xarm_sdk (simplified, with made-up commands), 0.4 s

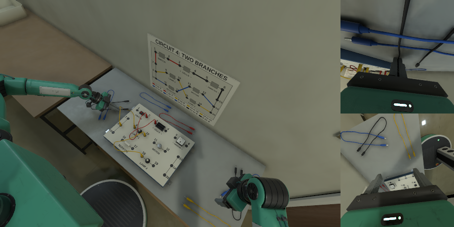R 474 -426 254, 3 17 -99, -99 17 0, 90. L 545 302 17, 38 -60 -70, 85 53 1, 2. Base. Camera 262 -276 898, 45 28 -84, 61 -79 6
right.set_servo_cartesian([474.1, -426.4, 254.4, -179.8, 9.9, -99.8])
right.set_gripper_position(699)
left.set_servo_cartesian([545.3, 302.4, 17.0, 179.5, 45.6, 121.7])
left.set_gripper_position(16)
base.move(0.0, 0.0, 0.0)

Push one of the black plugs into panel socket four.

left.set_servo_cartesian([539.3, 310.0, 22.9, 179.3, 45.6, 121.7])
left.set_gripper_position(0)
